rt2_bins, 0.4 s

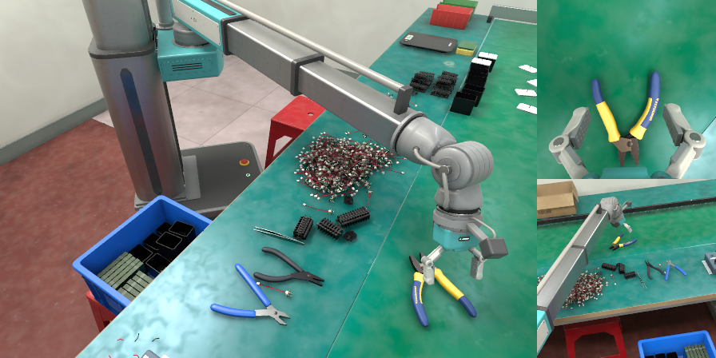R 392 -1056 825, -5 -44 -90, -99 11 1, 70. Camera 21 -1327 1343, 16 74 -65, 98 -22 -1

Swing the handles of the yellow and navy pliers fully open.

0 128 128 141 128 128 128 0
